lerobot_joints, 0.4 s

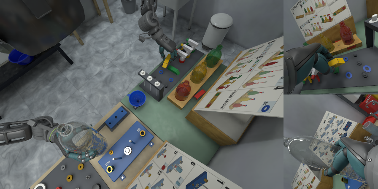R joints 78 73 -123 126 -65 -52 -129, 498 -197 239, 52 85 10, 85 -51 -6, 74, tips 12 3 124, 21 91 125, 4 92 125, -11 95 122. L joints 52 87 -86 134 15 -56 93, 426 341 99, 13 -4 -99, -96 -27 -12, 18, tips 15 -31 124, 24 -63 125, 6 -64 125, -10 -42 56. Torso joints 384. Base. Camera 697 -78 710, -34 24 -91, 73 68 -9
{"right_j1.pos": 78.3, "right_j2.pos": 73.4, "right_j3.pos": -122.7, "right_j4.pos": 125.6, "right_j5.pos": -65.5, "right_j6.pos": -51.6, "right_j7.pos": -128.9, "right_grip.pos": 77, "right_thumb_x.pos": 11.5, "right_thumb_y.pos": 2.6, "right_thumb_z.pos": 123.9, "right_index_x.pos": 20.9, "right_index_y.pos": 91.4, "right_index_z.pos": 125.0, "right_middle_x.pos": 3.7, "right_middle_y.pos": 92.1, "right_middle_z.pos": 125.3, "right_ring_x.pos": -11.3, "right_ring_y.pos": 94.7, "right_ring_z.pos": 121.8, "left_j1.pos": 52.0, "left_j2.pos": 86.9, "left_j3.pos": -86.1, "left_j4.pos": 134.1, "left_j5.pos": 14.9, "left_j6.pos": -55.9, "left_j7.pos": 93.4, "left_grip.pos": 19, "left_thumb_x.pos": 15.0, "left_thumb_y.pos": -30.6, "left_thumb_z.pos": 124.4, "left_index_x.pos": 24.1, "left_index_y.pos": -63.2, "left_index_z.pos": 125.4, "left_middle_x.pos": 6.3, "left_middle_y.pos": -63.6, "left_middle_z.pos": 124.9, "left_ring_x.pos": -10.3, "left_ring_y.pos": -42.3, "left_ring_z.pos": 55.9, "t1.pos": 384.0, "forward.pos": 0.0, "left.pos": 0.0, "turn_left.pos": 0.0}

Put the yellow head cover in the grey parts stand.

{"right_j1.pos": 78.4, "right_j2.pos": 73.6, "right_j3.pos": -122.6, "right_j4.pos": 125.6, "right_j5.pos": -65.3, "right_j6.pos": -51.4, "right_j7.pos": -129.0, "right_grip.pos": 61, "right_thumb_x.pos": 14.5, "right_thumb_y.pos": 26.6, "right_thumb_z.pos": 122.9, "right_index_x.pos": 20.9, "right_index_y.pos": 77.8, "right_index_z.pos": 124.9, "right_middle_x.pos": 4.6, "right_middle_y.pos": 84.3, "right_middle_z.pos": 125.2, "right_ring_x.pos": -10.9, "right_ring_y.pos": 92.5, "right_ring_z.pos": 121.9, "left_j1.pos": 46.3, "left_j2.pos": 93.0, "left_j3.pos": -90.5, "left_j4.pos": 128.4, "left_j5.pos": 3.4, "left_j6.pos": -38.0, "left_j7.pos": 96.2, "left_grip.pos": 3, "left_thumb_x.pos": 17.1, "left_thumb_y.pos": -53.5, "left_thumb_z.pos": 116.5, "left_index_x.pos": 22.3, "left_index_y.pos": -52.3, "left_index_z.pos": 121.7, "left_middle_x.pos": 5.7, "left_middle_y.pos": -52.9, "left_middle_z.pos": 120.3, "left_ring_x.pos": -10.3, "left_ring_y.pos": -42.4, "left_ring_z.pos": 55.9, "t1.pos": 384.1, "forward.pos": 0.0, "left.pos": -0.1, "turn_left.pos": 0.0}
